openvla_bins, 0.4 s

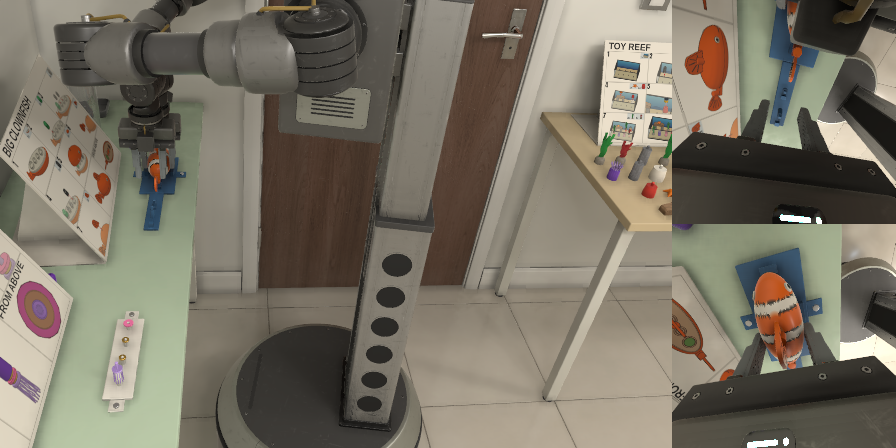R -421 -147 1539, -9 79 60, 99 0 15, 52. L -404 -114 1414, -10 79 60, 99 0 16, 40. Base. Camera 892, 9 -79 -60

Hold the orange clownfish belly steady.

128 129 129 128 128 128 97 128 128 128 128 128 128 93 128 128 128
